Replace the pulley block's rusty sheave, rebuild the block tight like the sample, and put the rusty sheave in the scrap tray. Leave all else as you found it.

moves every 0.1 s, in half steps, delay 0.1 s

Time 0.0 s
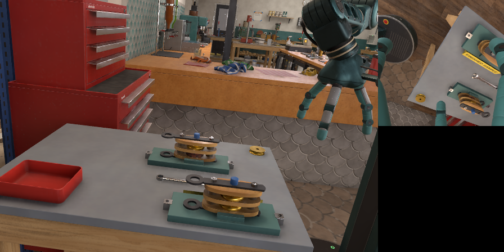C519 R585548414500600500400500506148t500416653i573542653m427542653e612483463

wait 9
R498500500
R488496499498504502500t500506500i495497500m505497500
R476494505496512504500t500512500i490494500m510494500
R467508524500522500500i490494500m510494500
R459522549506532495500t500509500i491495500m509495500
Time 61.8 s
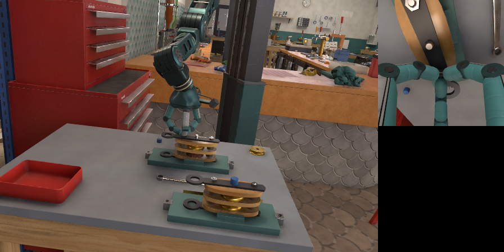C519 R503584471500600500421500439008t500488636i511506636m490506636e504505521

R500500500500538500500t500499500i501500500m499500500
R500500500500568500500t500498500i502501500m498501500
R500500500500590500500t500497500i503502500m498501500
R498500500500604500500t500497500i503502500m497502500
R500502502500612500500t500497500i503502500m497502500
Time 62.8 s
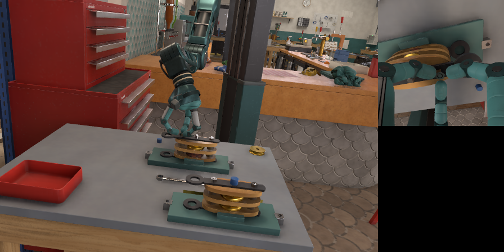C519 R502584471500600501440499580018t500483636i515509636m485508636e509532547

R502500500498592500500
R502500500498550500500
R502500500
hold
hold
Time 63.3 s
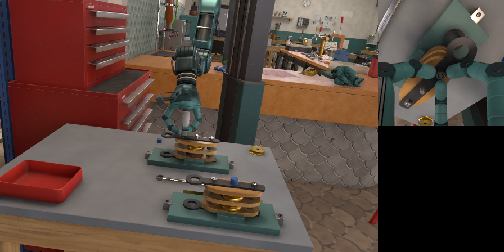C519 R503584471500600500488500599018t500482637i515509637m485509636e514536553

R500502500500510500500t500506500i495497500m504498501
R500502500500520500500
R500502502500508500500
R500500502500484500500t500505497i493496495m507496495
R500500502502444500500t500506495i491495493m509495493
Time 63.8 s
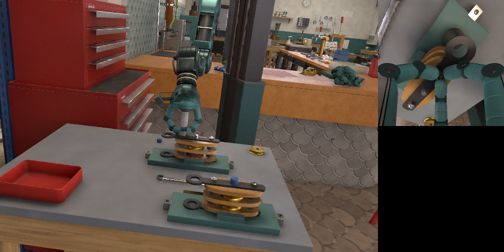C519 R503584471500600500494500600009t500487637i511507637m488507637e514536553

R500502502502406500500t500504496i494497495m506496495
R498502500500388500500m505497496
R498502500500384498500t500505497
R500502500500382498500t500505496i494496495m506496495
R500500500500384500500t500506496i493496495m507496495
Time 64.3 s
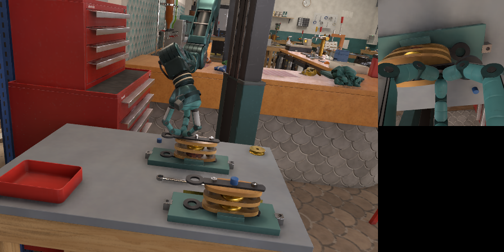C519 R503584471500600500419500558008t500487636i510506636m489506636e508531546

R500500500500384500500i492495494m508495494
R500500500502386500500t500507496
R500500500502398500500t500507495i491494493
R500500500500414500500
R500500500500428498500i491495494
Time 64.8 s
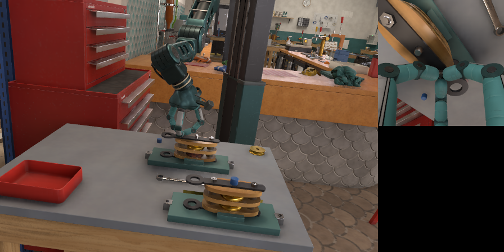C519 R503584471500600500410499457008t500488636i510506636m489506636e504511526

R500500500500454500500
Rt500506496i493496495m507496495
R500500502500498500500t500504497i495496496m505497496
Ri495497496
hold
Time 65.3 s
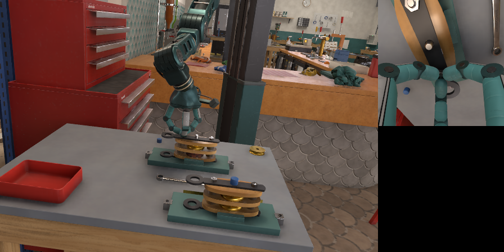C519 R503584471500600500420500440008t500488636i510506636m489506636e504505521

Rt500503498i496497497m504497497
Rt500501499i499499499m501499499
R500500500500506500500t500499500i501500500m499500500
R500500500500536500500t500498500i501501500m499501500
R498500500500568500500t500497500i502501500m498501500
R498500502500590500500t500497500i503502500m497502500
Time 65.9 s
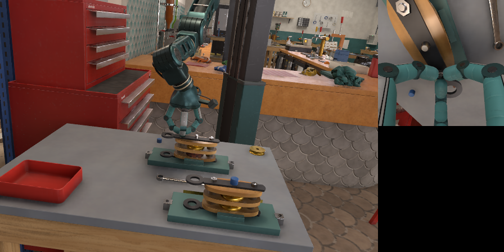C519 R503584471500600500408500461010t500486636i512507636m488507636e504512526

R500500500500602500500t500497500i503502500
R500500502500610500500
R500500502498614500500
R502500502498614500500t500499501i501501501m499501501
R502500502500614500500
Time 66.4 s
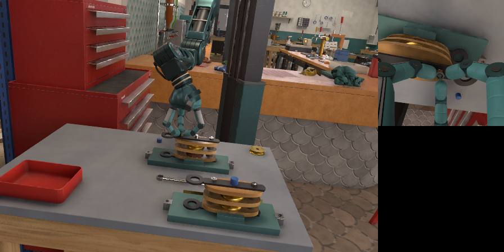C519 R502584471499600500412499548017t500483636i514508636m486508636e506527541

R502498500500614500500
R502500500498614500500
R502500500498594500500
R502500500498550500500
hold
